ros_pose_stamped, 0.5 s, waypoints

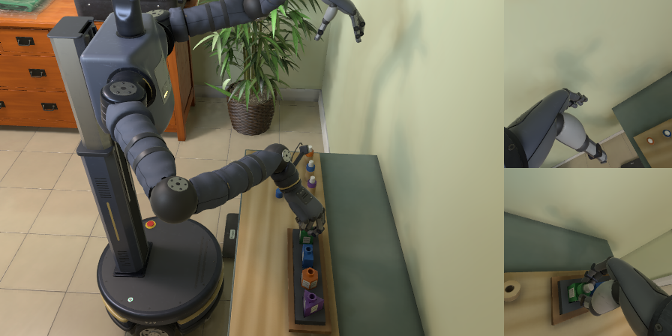R 542 -343 103, 1 1 -100, 79 -62 0, 19, tips 15 30 124, 24 65 125, 6 63 125, -10 43 56, -22 42 51. L 625 76 450, 0 0 -100, -100 0 0, 96, tips 15 12 123, 21 -106 124, 4 -106 125, -13 -107 122, -28 -104 102. Base. Camera 399 -1105 985, -1 75 -66, 100 3 2
right_pose: {position: {x: 0.5419, y: -0.3427, z: 0.1033}, orientation: {x: -0.899, y: -0.439, z: -0.004, w: 0.002}}
right_gripper: {position: 0.0192}
right_thumb: {thumb_x: 0.0152, thumb_y: 0.0297, thumb_z: 0.1238}
right_index: {index_x: 0.0237, index_y: 0.0646, index_z: 0.1248}
right_middle: {middle_x: 0.0057, middle_y: 0.0632, middle_z: 0.1251}
right_ring: {ring_x: -0.0099, ring_y: 0.0425, ring_z: 0.0562}
right_little: {little_x: -0.0218, little_y: 0.0421, little_z: 0.0512}
left_pose: {position: {x: 0.6251, y: 0.0760, z: 0.4503}, orientation: {x: -0.707, y: 0.707, z: 0.000, w: 0.000}}
left_gripper: {position: 0.0960}
left_thumb: {thumb_x: 0.0151, thumb_y: 0.0120, thumb_z: 0.1231}
left_index: {index_x: 0.0211, index_y: -0.1057, index_z: 0.1242}
left_middle: {middle_x: 0.0040, middle_y: -0.1062, middle_z: 0.1253}
left_ring: {ring_x: -0.0125, ring_y: -0.1069, ring_z: 0.1215}
left_little: {little_x: -0.0281, little_y: -0.1044, little_z: 0.1022}
base: {forward: 0.0000, left: 0.0000, turn_left: 0.000}

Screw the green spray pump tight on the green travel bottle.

right_pose: {position: {x: 0.5421, y: -0.3422, z: 0.1015}, orientation: {x: -1.000, y: 0.001, z: -0.002, w: 0.001}}
right_gripper: {position: 0.0036}
right_thumb: {thumb_x: 0.0180, thumb_y: 0.0547, thumb_z: 0.1144}
right_index: {index_x: 0.0218, index_y: 0.0523, index_z: 0.1207}
right_middle: {middle_x: 0.0054, middle_y: 0.0509, middle_z: 0.1194}
right_ring: {ring_x: -0.0099, ring_y: 0.0435, ring_z: 0.0555}
right_little: {little_x: -0.0215, little_y: 0.0414, little_z: 0.0514}
left_pose: {position: {x: 0.6251, y: 0.0760, z: 0.4504}, orientation: {x: -0.707, y: 0.707, z: -0.001, w: 0.002}}
base: {forward: -0.0001, left: 0.0000, turn_left: -0.001}
